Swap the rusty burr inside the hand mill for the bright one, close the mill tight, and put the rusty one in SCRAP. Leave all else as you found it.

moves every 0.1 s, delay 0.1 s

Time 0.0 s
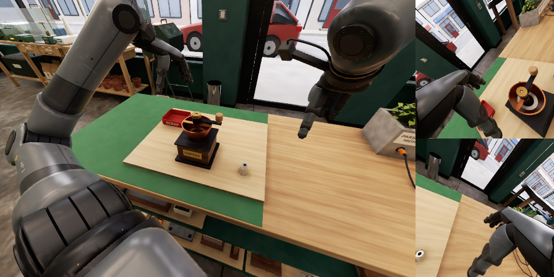C541 R562551326499600500565500576096t517487622i529606624m506607625r482607621e604521241 L475549371499600499434499425096t517513622i529394623m506393625r482393621e406561315

hold
R500498500 L500498500
R500494500e500494500 L500494500e500494500
R500488500e500488500 L500488500e500488500
R500483499e500483500 L500483499e500483500
R500479499e500480500 L500479499e500480500
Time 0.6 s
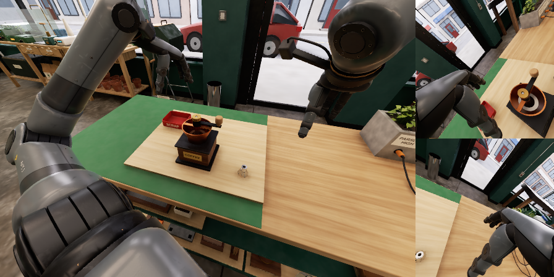C541 R562551326499600500565500576096t517487622i529606624m506607625r482607621e603521241 L475548371499600499434499425096t517513622i529394623m506393625r482393621e406562315

R500475500e499477500 L500474499e501476501
R500475500e499478500 L500475500e501477501
R500479500e500480500 L500479500e500479501
R500481500e500481500 L500481500e500481500
R500482500e500481500 L500482500e500481500
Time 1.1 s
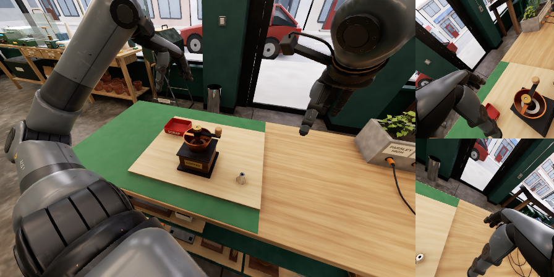C541 R562549326499600501565500576096t517487622i529606624m506607625r482607621e603521241 L475547371499600499434499425096t517513622i529394623m506393625r482393621e406561315

R500482500e500481500 L500482500e500482500
R500481500e500481500 L500481500e500481500
R500481499e500482500 L500481500e500481500
R500482499e501482500 L500482500e500482500
R500480500e500480500 L500480499e500480500
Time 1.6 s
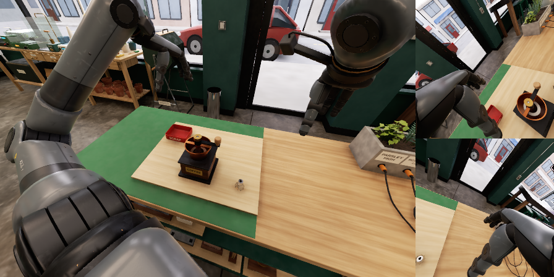C541 R561549326499600500565500576096t517487622i529606624m506607625r482607621e603521241 L475547371499600499434499425096t517513622i529394623m506393625r482393621e406561315

R500481500e500480500 L500481499e500480500
R500480500e500480500 L500480500e500480500
R500479500e500480500 L500479500e500480500
R500480500e500480500 L501480500e500480500
R500481499e500480500 L500481500e500480500
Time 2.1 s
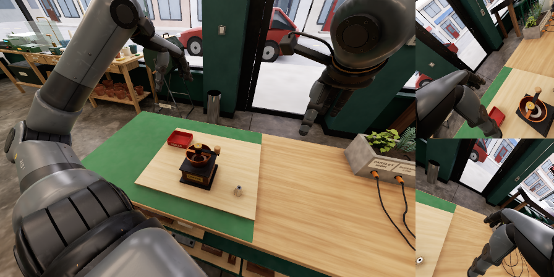C541 R561549326499600500565500576096t517487622i529606623m506607625r482607621e603521241 L475547371499600499434499425096t517513622i529394623m506393625r482393621e406561315

R500481499e501480500 L500481500e500481500
R500483500e501481500 L500483499e499483499
R500489500e501485500 L500489499e499487498
R500495500 L500495500
hold
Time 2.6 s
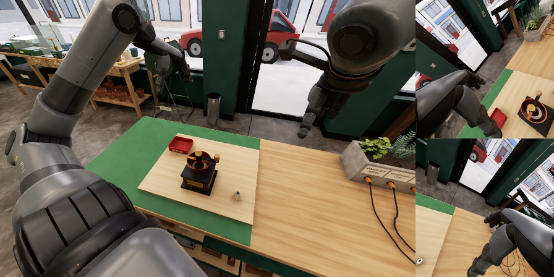C541 R561551326499600500565500576096t517487622i529606623m506607625r482607621e603521241 L475549371499600500434499425096t517513622i529394623m506393625r482393621e406562315

hold
hold
hold
hold
B500500505
B500500518
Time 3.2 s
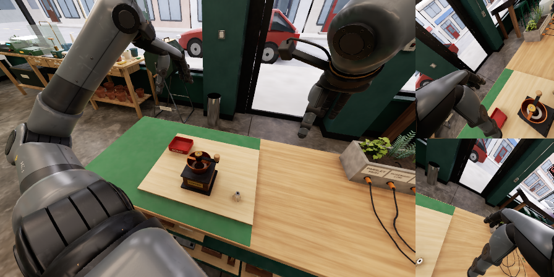C541 R561551326499600500565500576096t517487622i529606623m506607625r482607621e603521241 L475548371499600499434499425096t517513622i529394623m506393625r482393621e406561315

L499499500 B500500535
B500500550
R496499501 L496500500 B500500561
B500500567
B500500569
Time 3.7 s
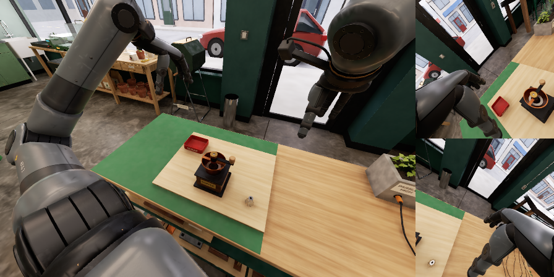C541 R561551326499600500565500576096t517487622i529606623m506607625r482607621e603521241 L475548371499600499434499425096t517513622i529394623m506393625r482393621e406561315

B500500568
L501499499 B500500562
B500500553
B500500540
B500500526
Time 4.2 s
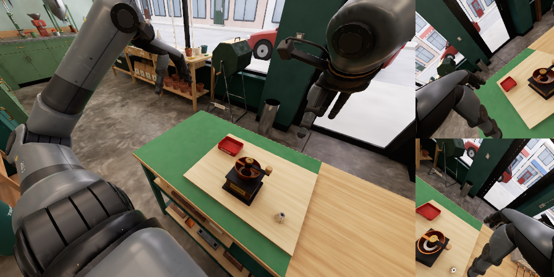C541 R561551326499600500565500576096t517487622i529606623m506607625r482607621e603520241 L475548371499600499434499425096t517513622i529394623m506393625r482393621e406562315

R502500499 L503499499 B500500510
R504500498 L504499499
hold
hold
hold
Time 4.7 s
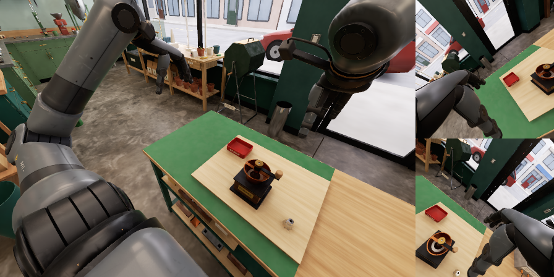C541 R562551326499600500566500576096t517487622i529606623m506607625r482607621e603520241 L475548371499600500434499425096t517513622i529394623m506393625r482393621e406561315

hold
hold
R500500500
hold
hold
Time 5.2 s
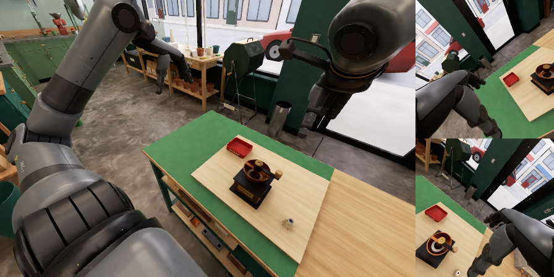C541 R562551326499600500565500576096t517487622i529606623m506607625r482607621e604521241 L475548371499600499434499425096t517513622i529394623m506393625r482393621e406561315

hold
Rr500499500
Rr502480501
Rr504448488
Rr505437458
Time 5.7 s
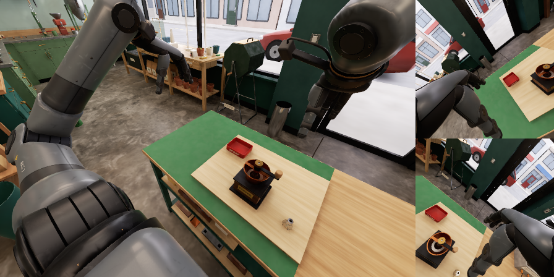C541 R562551326499600500565500576096t517487622i529606623m506607625r482602622e604521241 L475548371499600499434499425096t517513622i529394623m506393625r482393621e406561315

Rr503457448
Rr501484459
hold
hold
Rr500500498
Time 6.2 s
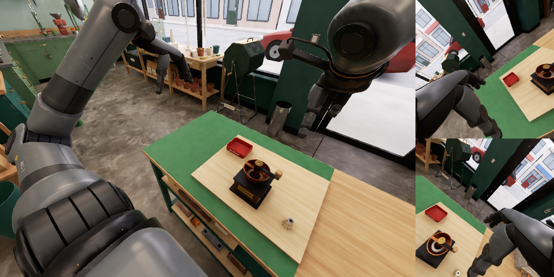C541 R562551326499600500565500576096t517487622i529606623m506607625r487540569e603521241 L475548371499600499434499425096t517513622i529394623m506393625r482393621e406561315

Lr500502500
Lr502520501
Lr504551488
Lr505562459
Lr503544449
Lr501517462
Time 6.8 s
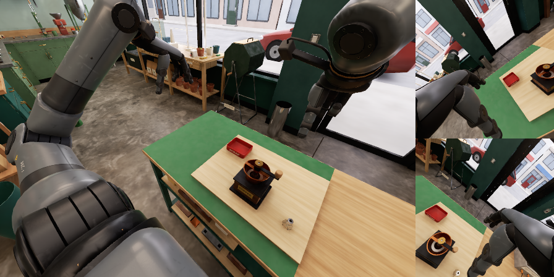C541 R562551326499600500565500576096t517487622i529606623m506607625r487540567e603521241 L475548371499600499434499425096t517513622i529394623m506393625r486443608e406561315

hold
Lr500501494
R501501499t500503501i500498501m500497500 L501500500t500498501i500502501m500503500r500499496
R506504498500498500500t500508502i499492501m500492500 L505503498500503500500t500492502i499508501m500508500
R513508495500496500500t500512502i499489501m500488500 L511507496500507500500t500489502i499511501m500512500
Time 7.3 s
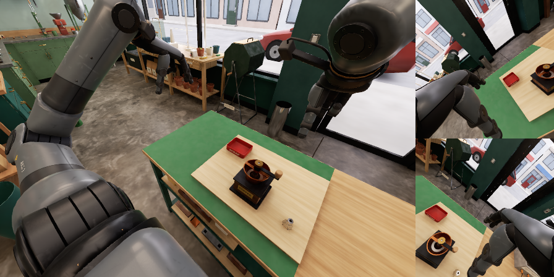C541 R562551326499600500565500576096t517487622i529606624m506606625r487540567e604521241 L475548371499600499434499425096t517513622i529394624m506394625r487460568e406561315

R523513491500493500500t500510501i499488500m500488500 L519511493500512500500t500490501i499512500m500512500r500500499
R531518489500491500500t500511500i499489500m500488500 L526515491500515500500t500488500i499511500m500512500
R537521487500490500500t500510500i499488500m500488500 L529517490500517500500t500490500i499512500m500512500
R539523486500489500500t500510500i499488500m500488500 L530518490500518500500t500490500i499512500m500512500
R539524486499488500500t500511500i499488500m500488500 L530519490500519499500t500489500i499512500m500512500
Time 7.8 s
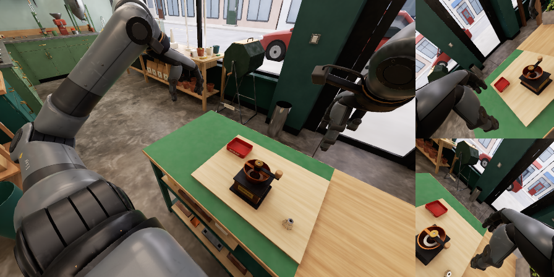C541 R575559322500600501554500584067t517504624i527587625m506588625r487540567e613528229 L486555367499600499419499442067t517496624i527413625m506412625r487460567e407562316

R538523487499488500500t500510500i500495500m500495500 L529519490500519499500t500490500i500505500m500505500
R538523487500488500500t500508500i500496500m500495500 L528519491500518499500t500492500i500504500m500505500
R538523487500489500500t500511498i499493499m500493498r500500499 L529518491500518499500t500496499i500504499m500504499
R534525487500490500500t500499500i500498500m500498500r500501500 L530518490500518500500t501478496i499514498m500514497r500500498e506486508
R529525490500491500500t500506499i500496500m500496500 L530519490500518500500t500499500i500501500m500501500r500500501e508481509
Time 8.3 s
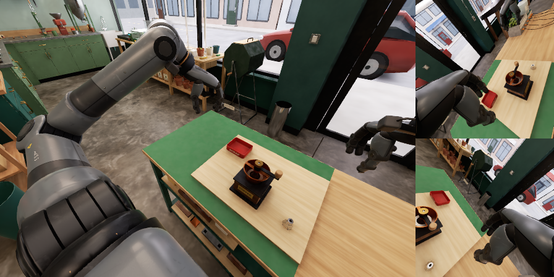C541 R596572315500600500534500594041t517518624i526575625m506576624r487540567e621538209 L503566362499600500403499474043t517483624i526424625m506423624r487460567e410559320

R517522494t500497500i500502500m500502501r500500501 L530519490500518499500i500497501r500500501e509480509
R506517498500498500500t500499500i500502500 L529518491500518499500r500500501e514480512
R500509500 L528518491500518499500e518486515
R500503500 L528518492500518499500e522503519
L529518492500518499500e527519523
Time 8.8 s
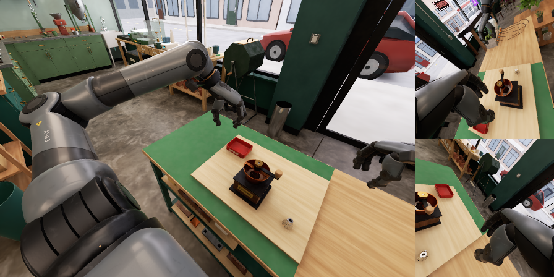C541 R605582312500600500525500597041t517518623i526575625m506575625r487540567e622543202 L519576356499600499400499509040t517482624i526425625m506425624r487460567e417548326

L530519490500519499500
L530519490500519499500
L530519490500518500500
L530518489501518500500
L529518489501518499500
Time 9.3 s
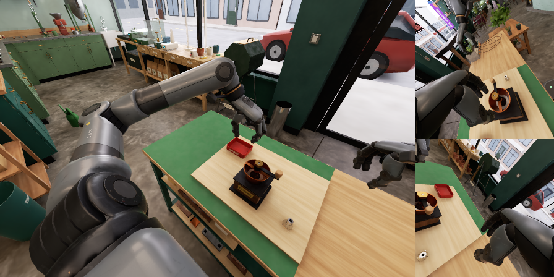C541 R605582312500600500525500597041t517518623i526575625m506576625r487540567e622543202 L535587351499600499410500544041t517482624i526425625m506425624r487460567e434562337

L527520491500517499500
L524523492500515500500
L514523496501508500500
L504520499
L499511500500500499500
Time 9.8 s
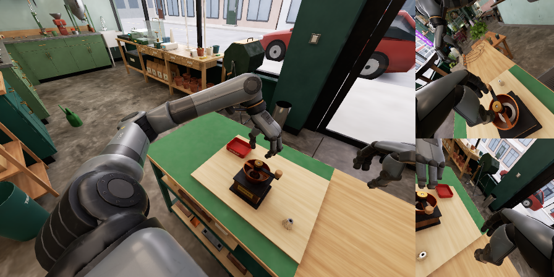C541 R605582312500600500525500597041t517518623i526575625m506576625r487540567e621543202 L548598347500600500426500567041t517482624i526425625m506425624r487460567e450571341

L499503499
L499500499500500500500
L500500500
hold
hold
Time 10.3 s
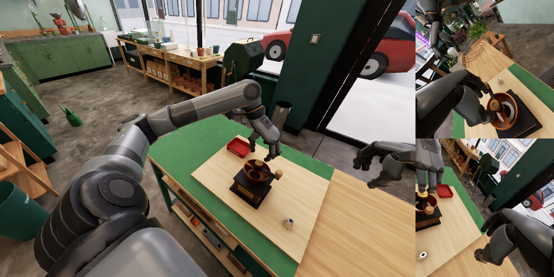C541 R605582312500600500525500597041t517518623i526575625m506576625r487540567e622543202 L549601347500600500426500567041t517482624i526425625m506425624r487460567e450572341

L500506498
L501512497
L502519497
R500500500 L503523497
L502521498
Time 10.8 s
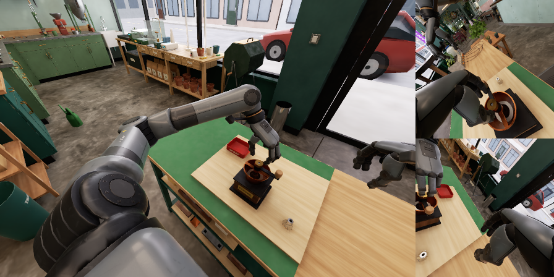C541 R605582312500600500525500597041t517518623i526575625m506576625r487540567e622543202 L549607346500600500426500567041t517482624i526425625m506425624r487460567e450574340

L500515500
L499508500
hold
hold
hold
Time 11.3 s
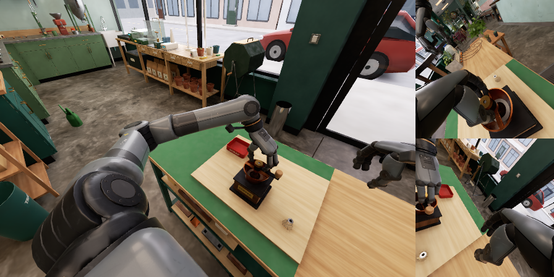C541 R605582312500600500525500597041t517518623i526575625m506576625r487540567e622543202 L549614345500600500426500567041t517482624i526425625m506425624r487460567e450577339

Lt500493500i499506500m500505500
Lt500488500i499512500m500511500
Lt500491500i499508500m500509500
Lt501486497i499507498m500506498r500500499
Lt503469488i499514495m500512495r500500497
Lt506454475i498523490m500520489
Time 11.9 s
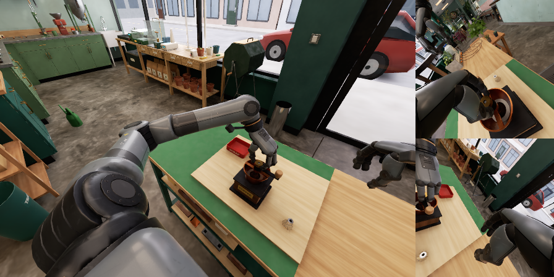C541 R605582312500600500525500597041t517518623i526575625m506576625r487540567e622543202 L549614345500600500426500567024t517474624i525433625m506433625r487460567e450577339

L501499499500497500500t507452472i498525490m500522489r500500497
L502499499500493500500t507452472i498527489m500525488r500500497
R501500499 L502499499500488500500r500500497
L502499499500483500500t507456475i498525490m500523489r500500497e487495498
L502499499500480499500t506460480i498521492m500519492r500500497
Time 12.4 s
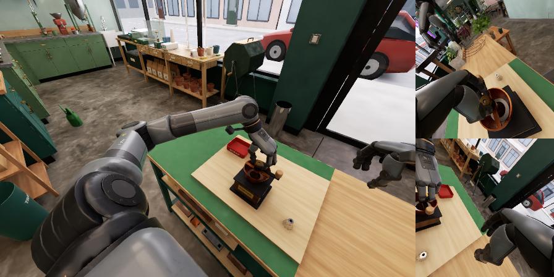C541 R605582312500600500525500597041t517518623i526575625m506576625r487540567e622543202 L549614345500600500419500559020t516470623i525434624m506434624r487460562e448577339

L502499500500478499500t506466485i499517494m500515494
L502499500500477499500t506472489i499514496m500512495r500499497
L502499500500477500500t506476492i499512497m500511496
L502499500500477500500t505479493i499510497m500509497
L501500500500477499500t504483494i499510497m500508497r500499499
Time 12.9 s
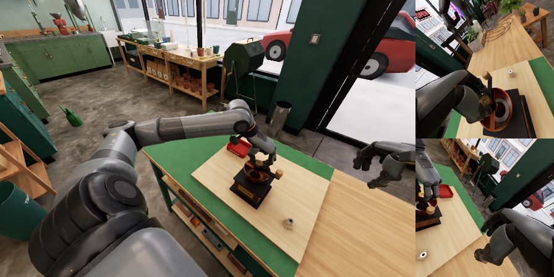C541 R605582312500600500525500597041t517518623i526575625m506576625r487540567e622543202 L549614345500600500402500522021t516471623i525434625m506433624r487459558e440575337

R500500500 L500499500500483499500t504480494
L500499500500492500500t504474491i499513496m500511496r500499499
hold
Lt504472490i499514496m500512496
Lt505471489i499515495m500513495
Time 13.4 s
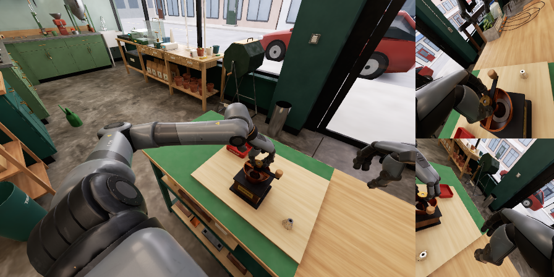C541 R605582312500600500525500597041t517518623i526575625m506576625r487540567e622543202 L549614345500600500400500497021t517471623i525434624m506434624r486457556e437575336

L501500501500489500500t504474491i499514496m500512496
L501500501500469500500
L500500500500456500500t504471489i499515495m500512495
L500501500500451500500t504469487i499516494m500514494
L500501501500451500500t505467486i499518494m500515493
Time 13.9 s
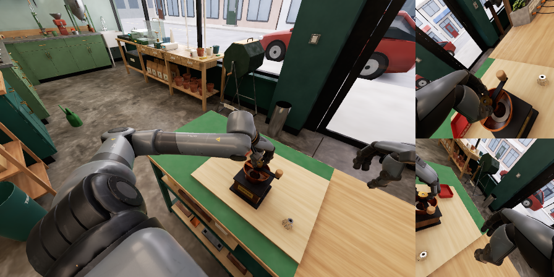C541 R605582312500600500525500597041t517518623i526575625m506576625r487540567e622543202 L550614345500600500413500451020t517471623i525434625m506434624r486457556e438579335

L499500501500451500500t505468487i499517495
L499500501500451500500i499517494
L499501501500452500500m500514494
L500500500500456500500t504470488i499516495m500513495e542499505
L500500499499464501500e529456524
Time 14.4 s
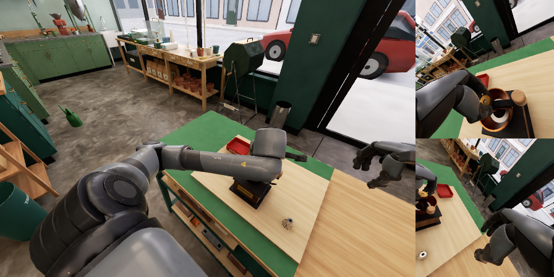C541 R605582312500600500525500597041t517518623i526575625m506576625r487540567e621543202 L550614345501600500487500401020t517471623i525434624m506434624r486457556e457592334

L499501499499469501500t505471489i499515495m500513495e523431530
L498501500499468500500t506473490e525430522
L498501500499461500500t505473490m500513495e532433512
L498500500499460500500i499515495e532446504
L498500500499476500500
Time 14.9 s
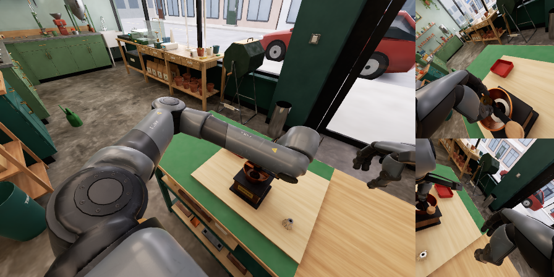C541 R605582312500600500525500597041t517518623i526575625m506576625r487540567e621543202 L550614345500600501553501415020t518471623i525434625m506434624r486457556e474560345

L498500499499492500500
Lt503474491i499514496m500511496
L498500499t503472489i499515495m500512495
Lt502481494i499510497m500508497e500497500
L498500499500503500500t500495499i500502500m500502500e499491501
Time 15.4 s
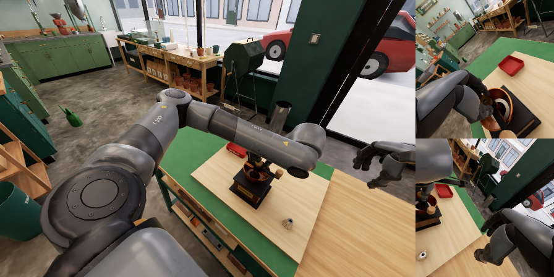C541 R605582312500600500525500597041t517518623i526575625m506576625r487540567e621543202 L550614345500600500564500423021t518471623i525434625m506435624r486457556e478555345

L498500499500506500500t500501500i500499500m500499500e496491500
L498500499499511500500t500501500i500498500m500498500
L499500499499520500500t499501500i500498500m500498500
L499500500500536500500t499501500i500498500m500497500
L500500500500549499500t499507500i501494500m500493500r500501503e459489502
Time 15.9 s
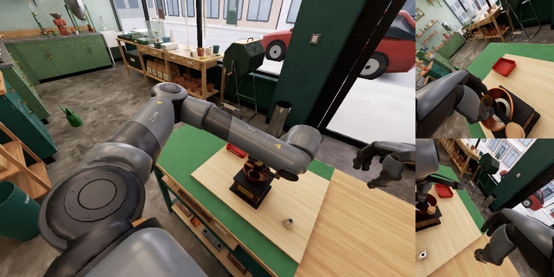C541 R605582312500600500525500597041t517518623i526575625m506576625r487540567e621543202 L549613345500600500543500410026t518475624i526431625m506432624r486457556e475551345

L500499500500554499500t499508499m500494500r500502506
L500499499501556500500t499506500i500496500r500502508e451487495
L500499499501556500500t500502500
L501499499500556499500t500499500r500500504
L500499499500556499500r500500503
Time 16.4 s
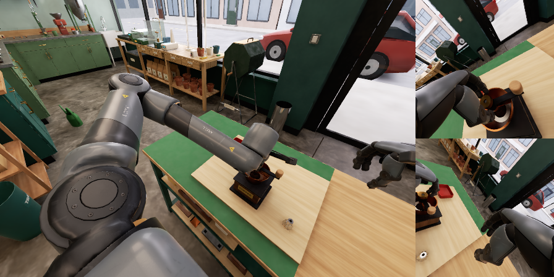C541 R605582312500600500525500597041t517518623i526575625m506576625r487540567e622543202 L550614345499600500446499416039t517482624i526426625m506426624r487460564e452544344

L500498500500553499500e473485488
L500498500500545499500
L501498501500539499500
L501499501500536499500
L501499501500534499500
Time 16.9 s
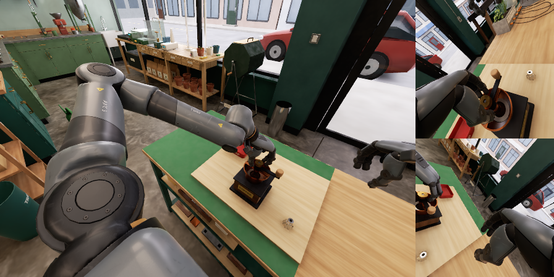C541 R605582312500600500525500597041t517518623i526575625m506576625r487540567e622543202 L549613345499600500401499488038t517481623i526426625m506426624r487460567e440537339

L500499500501533500500
L500499500501533500500
L500500499500539500500e517523510
L500500499499546500500
L500501499499536500500
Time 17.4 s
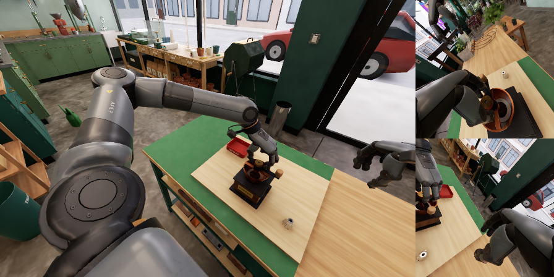C541 R605582312500600500525500597041t517518623i526575625m506576625r487540567e622543202 L550613346500600501416500554038t517481623i526426625m506426624r487460567e446540342

L501500499500517500500
hold
hold
hold
hold
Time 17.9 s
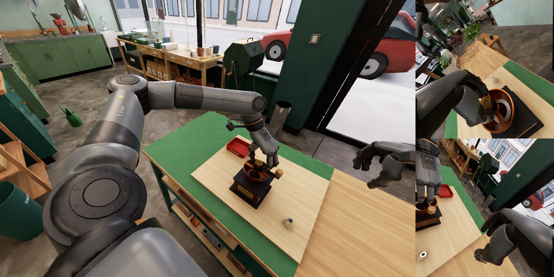C541 R605582312500600500525500597041t517518623i526575625m506576625r487540567e622543202 L550613345500600500431500573038t517481623i526426625m506426624r487460567e452545344

hold
hold
L500500500
hold
hold
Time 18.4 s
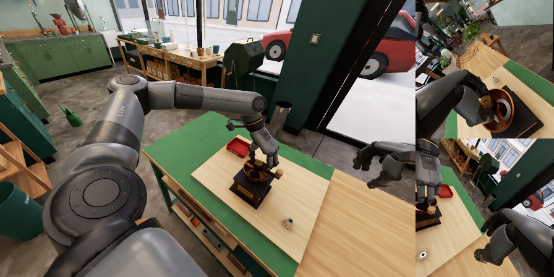C541 R605582312500600500525500597041t517518623i526575625m506576625r487540567e622543202 L550614345500600500431500573038t517481623i526426625m506426624r487460567e452545344

hold
L500500500500499500500t500497500i500504500m500503500
L500500500500498500500t500495500i499506500m500508500
L499500500500497500500m500504500
L499500500500497500500t500496500i499506500m500504500
L500500500500497500500t500496500m500504500
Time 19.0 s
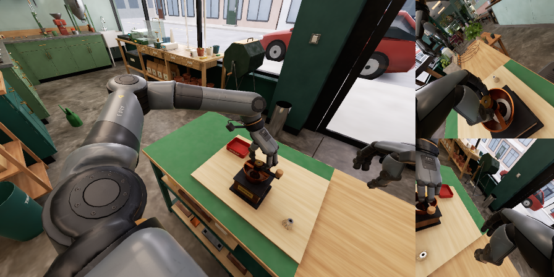C541 R605582312500600500525500597041t517518623i526575625m506576625r487540567e622543202 L550614346500600500429500571029t517477623i526431625m506432624r487460567e451545344

L500500500500496500500
L500499500500493500500t500499500m500499500
L500499500500488500500t501488497i499508498m500503498r500500499
L500500500500476500500t503477493i499514496m500509496r500500497
L500500501500465500500t504470489i499517494m500513495
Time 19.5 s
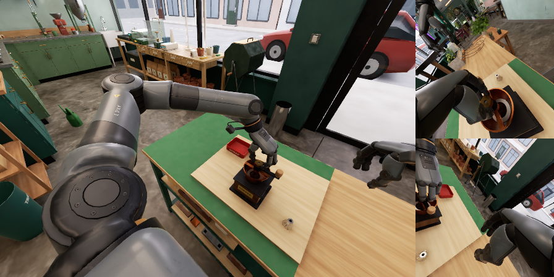C541 R605582312500600500525500597041t517518623i526575625m506576625r487540567e622543202 L550614346500600500421500561024t516474624i525434625m506434624r487460566e449544343

L500500501500462500500m500511496r500500497
L500500500500463499500t504470488i498519493m500513495r500500497
L501500500500464499500t504472490i498518494m500512496r500500497
L501500500499464500500t503475491i499516495m500510496r500500497e489513498
L501500500499460500500t503478493i499514496m500508497r500500497
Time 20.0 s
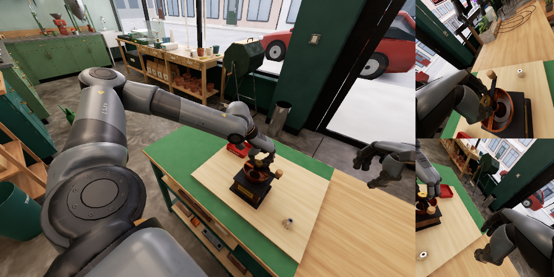C541 R605582312500600500525500597041t517518623i526575625m506576625r487540567e622543202 L550614346499600500400499498020t516472623i525435625m506436623r487460562e440540340

L501500500500455500500t503484495i499511497m500505498
L501500501501451499500t503488497i499509498m500504499r500499498
L501500501500447499500t503490498i499508498m500503499r500499498
L501500501500445500500t503490498m500502499
L501501501500445501500r500499499
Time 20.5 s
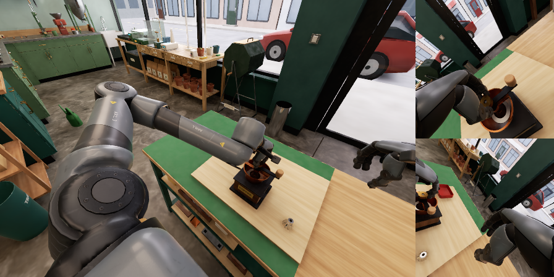C541 R605582312500600500525500597041t517518623i526575625m506576625r487540567e622543202 L550613346501600499437500422022t516474623i525435625m506436624r487459558e445550342

L500501501500445501500t503487497m500503499
L500501500500445501500t503483496i499509497m500504499r500499499e552506504
L501501500499446501500t503481495i499510497m500505499e551485501
L501501500499447502500t504480495i499511497e548473498
L500500500500463502500t504481495m500506498e532480497
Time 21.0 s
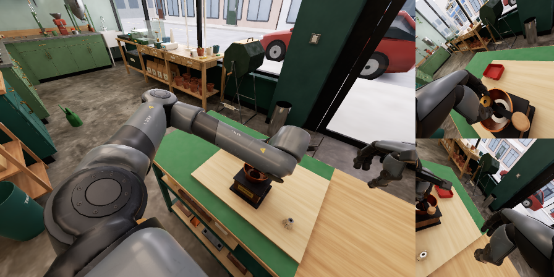C541 R605582312500600500525500597041t517518623i526575625m506576625r487540567e622543202 L550613346502600500535499406021t516474623i525435625m506436624r486458556e471554346

Lt504482495
L500501501499497501500t504485496i499510497m500505498
Lt504487496i499509497
Lt503489498i499507498m500503499
L500500500500502501500t501495499i500503499m500501500e500495500
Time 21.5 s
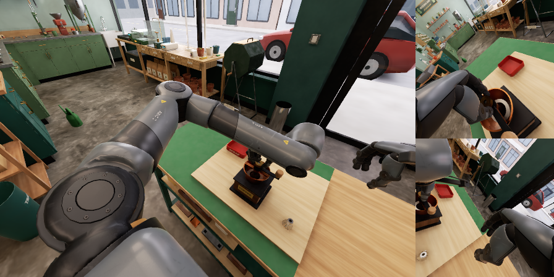C541 R605582312500600500525500597041t517518623i526575625m506576625r487540567e622543202 L550614346501600500564500423022t516474623i525435625m506436624r486458556e479550345

L500500500500504500500t499500500i500499500m500499500e498490500
L501500500500508500500t499500500i500499500m500498500e497488500
L500500500500514500500t500501500i500498500m500498500
L500500501500528500500t500502500i500498500m500498500
L500501501500544500500t500504500i500495500m500496500r500500501e466490502
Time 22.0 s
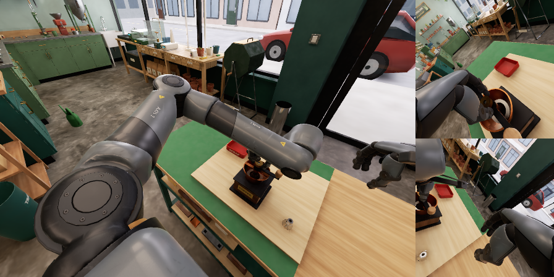C541 R605582312500600500525500597041t517518623i526575625m506576625r487540567e622543202 L550614346500600500553500415025t516475624i525433625m506434624r486458556e477545345

L499500499500553500500t500505500i501494500m500494500r500501505
L499499499500555500500t501504500
L499500499501554500500t501501500i500498500r500501505
L500500500501555500500r500501505
L499500500500555500500t500499500r500501505
